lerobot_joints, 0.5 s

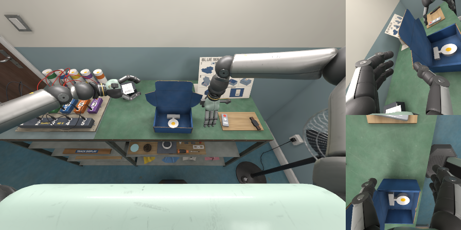R joints 104 36 -117 103 -69 6 -28, 524 -197 128, 1 0 -100, -100 -8 -1, 124, tips 0 -72 145, 23 70 147, 0 70 147, -23 70 147. L joints 69 72 -84 106 -12 24 112, 606 192 263, 45 -84 -30, -70 -12 -71, 44, tips 0 32 145, 23 -30 146, 0 -30 147, -23 -30 147. Torso joints 784. Base. Head 0 54. Camera 128 1 680, 58 0 -81, 0 -100 0
{"right_j1.pos": 103.9, "right_j2.pos": 35.6, "right_j3.pos": -117.3, "right_j4.pos": 102.9, "right_j5.pos": -68.7, "right_j6.pos": 6.4, "right_j7.pos": -28.5, "right_grip.pos": 98, "right_thumb_x.pos": 0.0, "right_thumb_y.pos": -71.5, "right_thumb_z.pos": 145.2, "right_index_x.pos": 23.0, "right_index_y.pos": 70.1, "right_index_z.pos": 146.6, "right_middle_x.pos": 0.0, "right_middle_y.pos": 69.9, "right_middle_z.pos": 146.6, "right_ring_x.pos": -23.0, "right_ring_y.pos": 69.8, "right_ring_z.pos": 146.6, "left_j1.pos": 68.6, "left_j2.pos": 72.4, "left_j3.pos": -84.2, "left_j4.pos": 105.8, "left_j5.pos": -12.2, "left_j6.pos": 24.5, "left_j7.pos": 111.6, "left_grip.pos": 35, "left_thumb_x.pos": 0.0, "left_thumb_y.pos": 31.6, "left_thumb_z.pos": 144.8, "left_index_x.pos": 23.0, "left_index_y.pos": -30.0, "left_index_z.pos": 146.4, "left_middle_x.pos": 0.0, "left_middle_y.pos": -30.0, "left_middle_z.pos": 146.5, "left_ring_x.pos": -23.0, "left_ring_y.pos": -30.0, "left_ring_z.pos": 146.7, "t1.pos": 784.1, "forward.pos": 0.0, "left.pos": 0.0, "turn_left.pos": 0.0, "pan.pos": -0.1, "tilt.pos": 54.4}

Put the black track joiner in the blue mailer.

{"right_j1.pos": 107.1, "right_j2.pos": 48.7, "right_j3.pos": -123.9, "right_j4.pos": 100.2, "right_j5.pos": -67.2, "right_j6.pos": 7.2, "right_j7.pos": -47.3, "right_grip.pos": 98, "right_thumb_x.pos": 0.0, "right_thumb_y.pos": -71.7, "right_thumb_z.pos": 145.2, "right_index_x.pos": 23.0, "right_index_y.pos": 69.6, "right_index_z.pos": 146.7, "right_middle_x.pos": 0.0, "right_middle_y.pos": 69.0, "right_middle_z.pos": 146.6, "right_ring_x.pos": -23.0, "right_ring_y.pos": 69.4, "right_ring_z.pos": 146.7, "left_j1.pos": 68.6, "left_j2.pos": 72.3, "left_j3.pos": -84.2, "left_j4.pos": 105.8, "left_j5.pos": -12.3, "left_j6.pos": 24.5, "left_j7.pos": 111.7, "left_grip.pos": 35, "left_thumb_x.pos": 0.0, "left_thumb_y.pos": 31.8, "left_thumb_z.pos": 144.7, "left_index_x.pos": 23.0, "left_index_y.pos": -30.1, "left_index_z.pos": 146.3, "left_middle_x.pos": 0.0, "left_middle_y.pos": -30.0, "left_middle_z.pos": 146.5, "left_ring_x.pos": -23.0, "left_ring_y.pos": -30.1, "left_ring_z.pos": 146.7, "t1.pos": 783.7, "forward.pos": 0.0, "left.pos": 0.1, "turn_left.pos": 0.0, "pan.pos": -0.1, "tilt.pos": 54.4}
